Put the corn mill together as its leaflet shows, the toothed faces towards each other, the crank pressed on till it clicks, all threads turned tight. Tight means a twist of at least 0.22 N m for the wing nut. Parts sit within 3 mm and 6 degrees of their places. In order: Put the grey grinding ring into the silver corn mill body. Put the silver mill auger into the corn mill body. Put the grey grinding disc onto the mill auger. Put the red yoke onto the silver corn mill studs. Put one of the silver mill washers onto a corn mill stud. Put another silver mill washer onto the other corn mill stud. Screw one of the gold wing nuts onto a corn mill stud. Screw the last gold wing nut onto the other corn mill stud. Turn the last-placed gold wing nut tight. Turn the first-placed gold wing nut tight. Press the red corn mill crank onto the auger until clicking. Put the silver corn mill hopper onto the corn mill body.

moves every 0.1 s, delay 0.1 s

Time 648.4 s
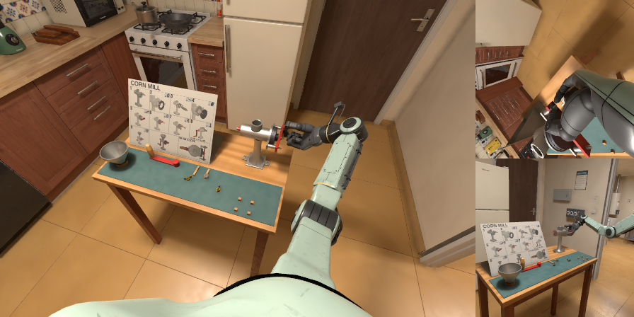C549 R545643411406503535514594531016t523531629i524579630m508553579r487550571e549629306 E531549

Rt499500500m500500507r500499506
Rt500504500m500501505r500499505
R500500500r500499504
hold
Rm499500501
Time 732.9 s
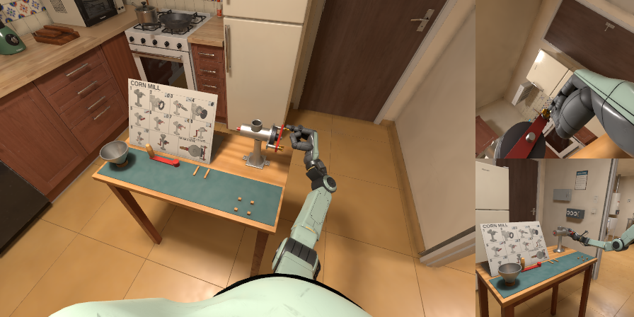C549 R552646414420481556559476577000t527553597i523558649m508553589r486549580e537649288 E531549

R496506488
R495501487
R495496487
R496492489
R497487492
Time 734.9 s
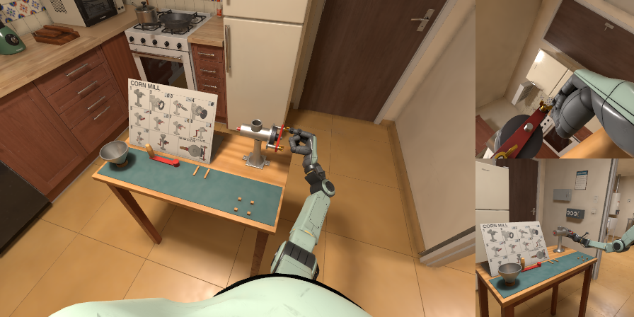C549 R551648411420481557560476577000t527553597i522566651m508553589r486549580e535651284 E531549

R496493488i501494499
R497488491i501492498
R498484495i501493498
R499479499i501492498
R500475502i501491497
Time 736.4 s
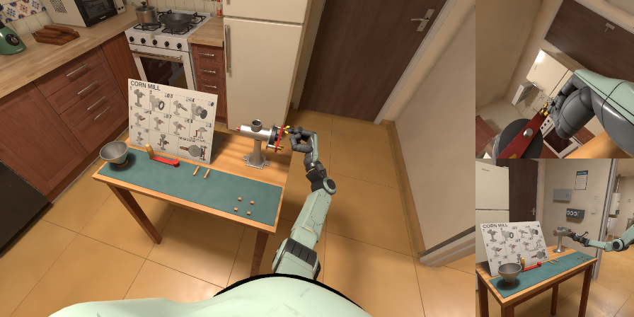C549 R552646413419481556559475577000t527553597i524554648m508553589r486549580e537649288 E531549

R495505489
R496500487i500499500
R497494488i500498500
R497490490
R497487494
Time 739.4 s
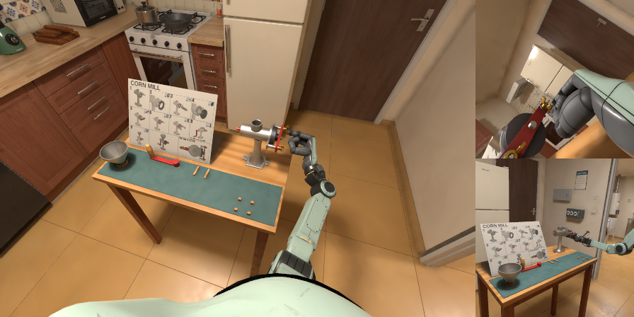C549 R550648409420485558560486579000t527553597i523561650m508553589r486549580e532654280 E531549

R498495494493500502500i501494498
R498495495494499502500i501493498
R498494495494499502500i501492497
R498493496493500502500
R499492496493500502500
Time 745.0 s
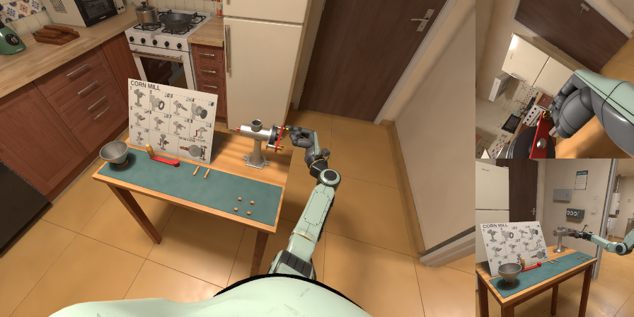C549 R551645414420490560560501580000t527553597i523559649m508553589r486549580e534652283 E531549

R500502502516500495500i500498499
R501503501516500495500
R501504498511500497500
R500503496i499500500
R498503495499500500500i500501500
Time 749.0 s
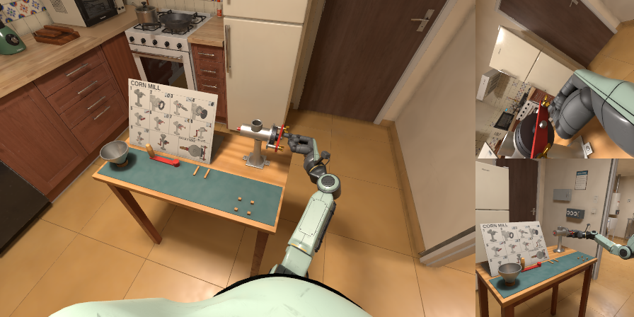C549 R549647406421498562560519577000t527552597i524554648m508553589r486549580e530657275 E531549

R514502500i499504501
R517501496499500500500i500503501
R514500495i500502501
R509499497
R504500499
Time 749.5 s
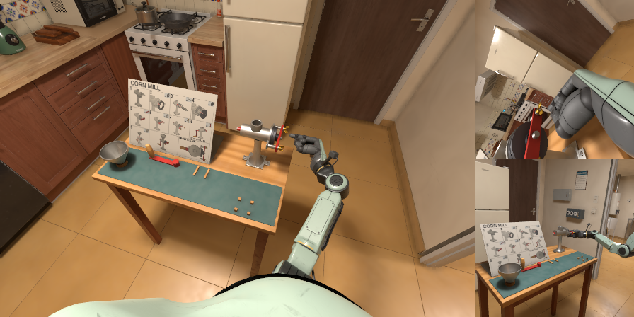C549 R556648405421498562560521577000t527553597i523558649m508553589r486549580e533656276 E531549

hold
hold
hold
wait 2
R500497501502500499500
R500493504504500499500
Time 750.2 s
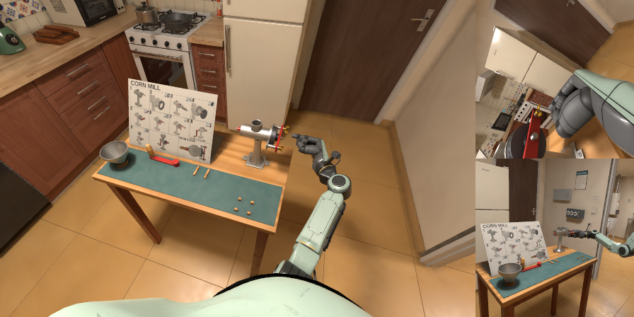C549 R557647405421498562560520577000t527553597i523558649m508553589r486549580e534656276 E531549

R500489507507500499500
R500486509509499498500
R499484511510499498500
R497485511509500498500
R491492508505500499500
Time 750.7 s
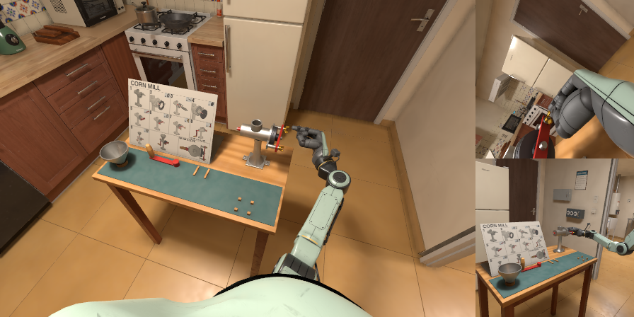C549 R556640410421491560560505580000t527553597i523558649m508553589r486549580e535653280 E531549

R486497506502500500500
R487500504
R492500502
R496500501
hold
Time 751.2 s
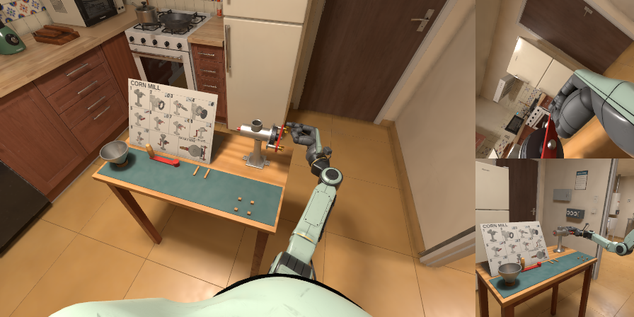C549 R551639413421490560560503580000t527553597i523558649m508553589r486549580e533654281 E531549

hold
hold
R500502500498500500500
R500504501497500500500
R500505501497500501500
R500506501496501501500
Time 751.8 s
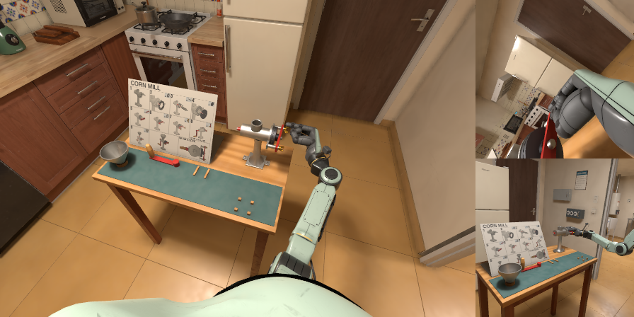C549 R551640413421492560560506580000t527553597i524558649m508553589r486549580e533654281 E531549

R500508501496501501500
R500510501495500501500
R500512502495500501500i499501500
R500514501495500501500
R500516501495500501500i499501500
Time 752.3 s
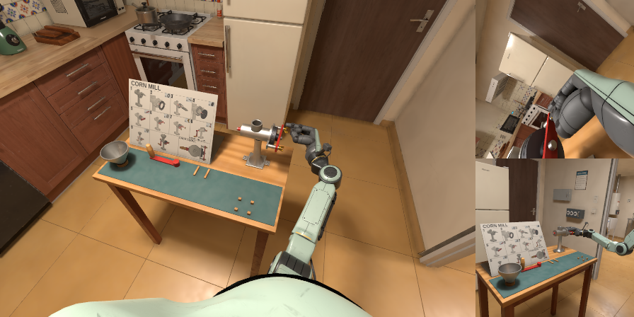C549 R551641414421494562561512579000t527553597i524555648m508553589r486549580e533654282 E531549

R500515501496500501500i498503501
hold
hold
hold
Ri498505501
hold
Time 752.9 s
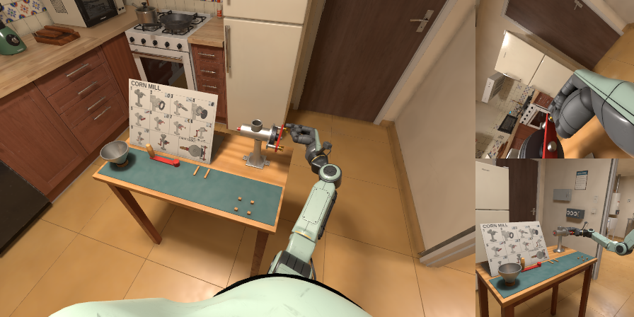C549 R552641415422495562561515578000t527553597i524555648m508553589r486549580e533653282 E531549

hold
R500509499i498508503
R500504499i497509503
R501499499500499500500
R503495499i498506501
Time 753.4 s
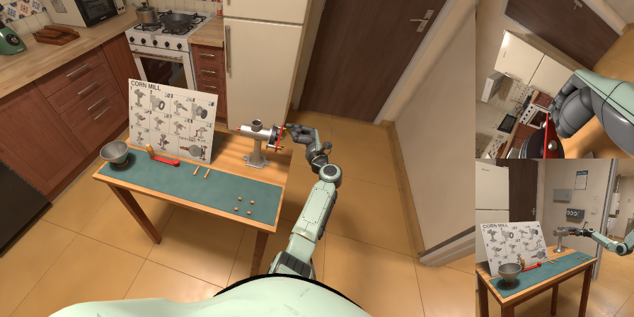C549 R551641414421495562560515578000t527553597i523557649m508553589r486549580e533654281 E531549

R511495497i498506501
R517496494i500499500
R516498494i500501501
R511500496i501494499
R505501498i501496499
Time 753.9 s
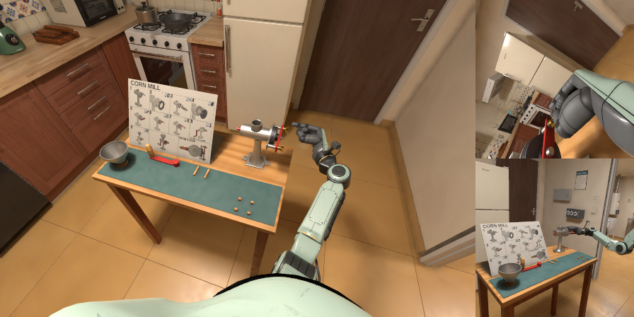C549 R557639411421495561560515579000t527553597i522563650m508553589r486549580e536652281 E531549

Ri501495499
hold
hold
Rt500500502i499504501m500500501
Rt499498521i499520505m499501514
Rt496478545i501537505m499512537
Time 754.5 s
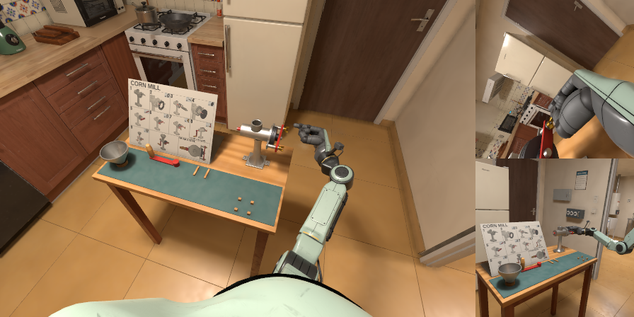C549 R558639411421495561560515579000t527553598i523560650m508553590r486549580e536652281 E531549

Rt494451548i503554500m499546554
Rt494439528i507544497m501562544
Rt497458507i504528496m501551520
Rt499479498i505518496m501529502
Rt499492499m501515500
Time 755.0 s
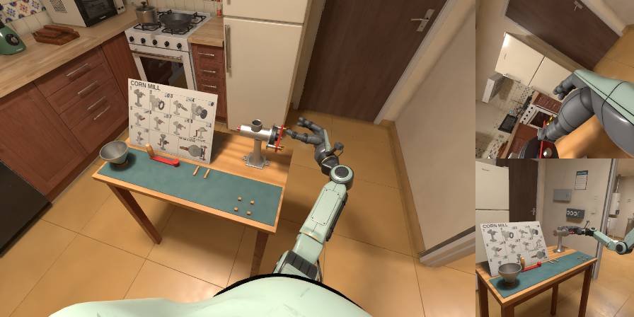C549 R558639411421495561560515579102t520493649i528614652m507614650r486549580e536652281 E531549

hold
hold
Rm500501500
hold
hold
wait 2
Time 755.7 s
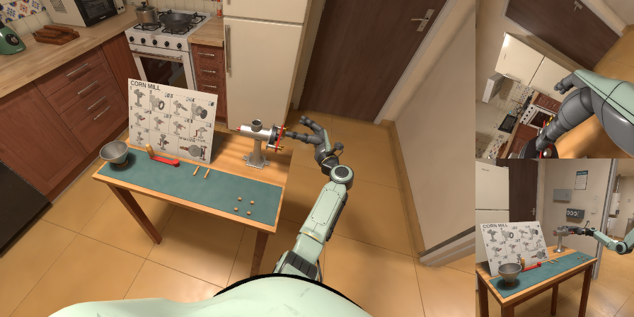C549 R558639411421495561560515579115t519487647i531624650m508626650r486549580e536652281 E531549

R497495496500501498500t500505502i500497501m500497500
R492490491499501496500t500508502i500494501m500493500
R485483484498501495500t500511501i500491500m500490500
R480477478497502493500t500510500i500491499m500489500
R475475475496502491500t500508500i500492499m500489500
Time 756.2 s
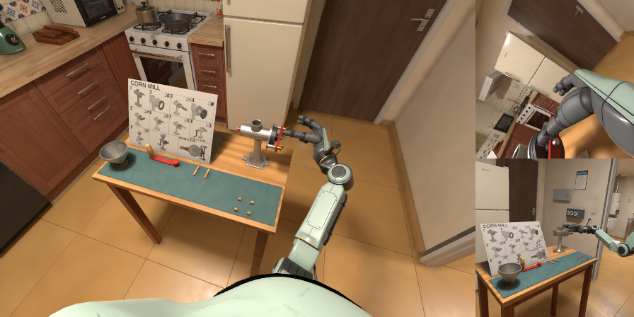C549 R552632404423503563563512576097t519499650i530614650m508615650r486549580e532656275 E531549

R470474474496502490500i500491500m500490500
R464476475495501489500t500502498i500490500m500490500
R460480476494501488500t500505499i500489500m500489500
R455485478493502488500t500509500i500490500m500489500
R452489481493502488500t500510500i500490500m500489500
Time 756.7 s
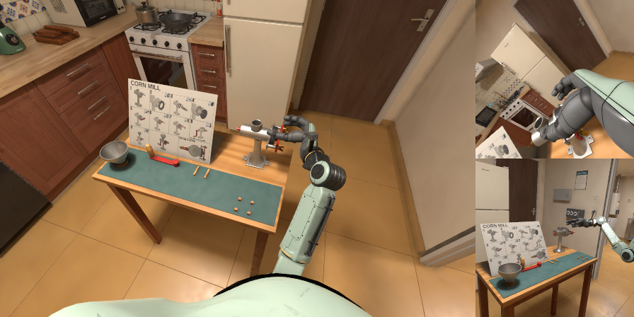C549 R533621390430527566569506572071t519508649i530598650m508598650r486549580e522661268 E531549

R450495485493501488500t500511500i500489500m500489500
R449501488493501489500t500510500i500495500m500495500
R448507491492501489500t500510500i500495500m500496500
R448510495492500490500t500501500i500498500
R450513498493500490500t500499500i500499500m500499500
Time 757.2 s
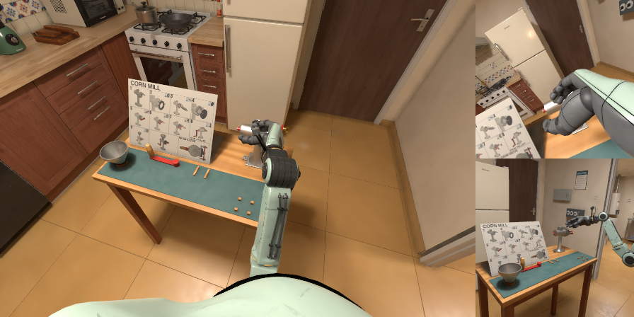C549 R505624384440550563573501569047t519522649i530587650m508588650r486549580e511662268 E531549

R451516499493501490500t500501500i500499500m500499500
R452518501493501491500t500501500
R452520503493500492500t501509499i500496499m500496499r500500499
R453522504493500492500t500502500i501500500m500499500r501500500
R455524505493500492500t500503500i500499500m500499500
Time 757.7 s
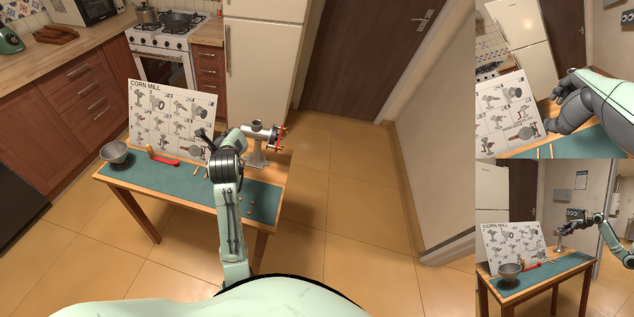C549 R479635384452567556574496567040t520526648i531585649m508585650r487549579e499662270 E531549

R455525506494500493500i500502500m500502500r500500501
R455525506494501493500i500501500
R456526507494500493500
R457526508494500493500
R458526508494500493500
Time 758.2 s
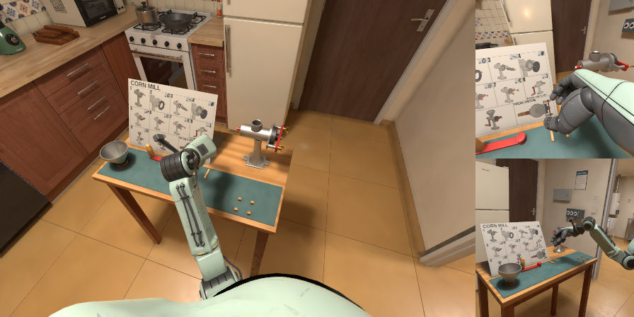C549 R454650388464580548574494567042t520525649i531587650m508587650r487549580e488658274 E531549

R460526507494500494500
R466524507495500495500
R475521507497500496500
R485516506
R493512505
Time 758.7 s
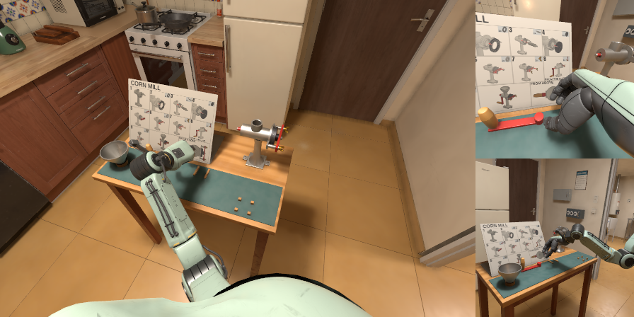C549 R438663391471586542574492567042t520525649i531587650m508587650r487549580e479654279 E531549

R498507503500500500500
hold
hold
hold
hold
R498505503
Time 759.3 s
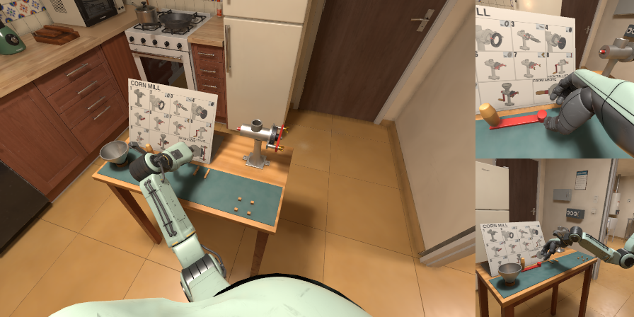C549 R437665392471586542574492567042t520525649i531587650m508587650r487549580e479654279 E531549

R496511505
R494517508
R493521510
R494520509499500501500
R495516507
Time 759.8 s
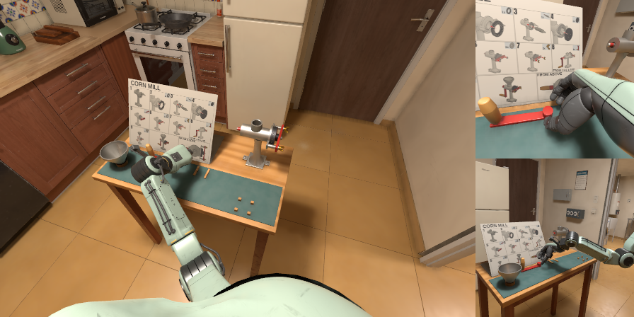C549 R434674396471586541574493567042t520525649i531587650m508587650r487549580e477653281 E531549

R497511505
R498508503
hold
hold
R500500500
